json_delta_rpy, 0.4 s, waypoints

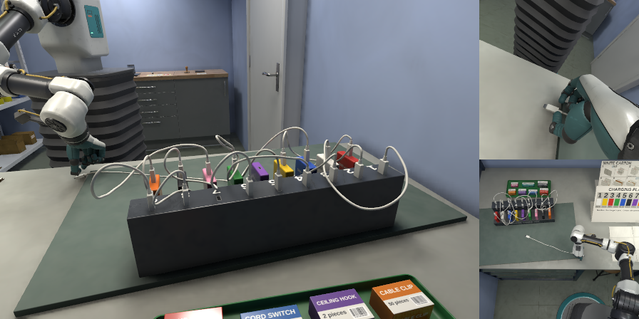R 238 -463 20, -19 -5 -98, -19 98 -1, 8, tips 18 30 106, 18 63 108, 6 43 74, -10 41 66, -21 39 59. Base. Camera 781 -1106 347, -14 91 -39, 99 14 -2

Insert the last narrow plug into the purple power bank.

{"arm": {"position": {"x": -0.1, "y": 0.9, "z": -22.0}, "rotation": {"roll": 0.0, "pitch": -1.2, "yaw": -0.7}, "grip": 0.08, "thumb": {"thumb_x": 0.0, "thumb_y": 0.1, "thumb_z": 0.0}, "index": {"index_x": -0.7, "index_y": -0.5, "index_z": 0.0}, "middle": {"middle_x": 0.0, "middle_y": 0.3, "middle_z": -0.2}, "ring": {"ring_x": 0.0, "ring_y": 0.0, "ring_z": 0.1}, "little": {"little_x": 0.6, "little_y": 0.0, "little_z": -0.5}}, "base": {"forward": 0.0, "left": -0.1, "turn_left": 0.0}}
